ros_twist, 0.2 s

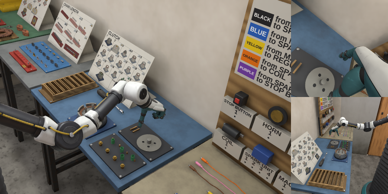R 506 -631 997, 0 0 -100, 83 -55 0, 96, tips 15 -12 123, 23 104 125, 6 106 126, -10 40 66, -21 39 60. Base. Camera -537 -874 1852, 80 21 -57, 30 -95 7

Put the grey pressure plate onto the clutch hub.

twist: {linear: {x: 0.002, y: 0.003, z: 0.001}, angular: {x: 0.00, y: 0.00, z: 0.00}}
gripper: {position: 0.096}
thumb: {thumb_x: 0.000, thumb_y: 0.000, thumb_z: 0.000}
index: {index_x: 0.000, index_y: 0.000, index_z: 0.000}
middle: {middle_x: 0.000, middle_y: 0.000, middle_z: 0.000}
ring: {ring_x: 0.000, ring_y: 0.000, ring_z: 0.000}
little: {little_x: 0.000, little_y: 0.000, little_z: 0.000}
cmd_vel: {linear: {x: -0.029, y: -0.059}, angular: {z: 0.05}}
